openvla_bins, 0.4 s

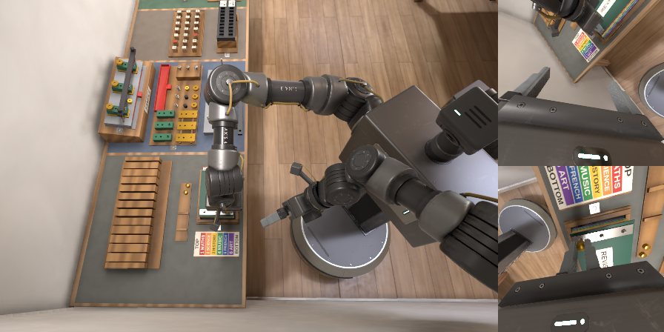R -74 149 994, 3 38 92, -100 0 3, 15. L 84 134 784, -58 45 68, 70 -16 70, 110. Base. Camera 1063, -3 -38 -92

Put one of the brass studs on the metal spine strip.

128 131 135 128 128 128 0 128 128 128 128 128 128 255 128 128 128
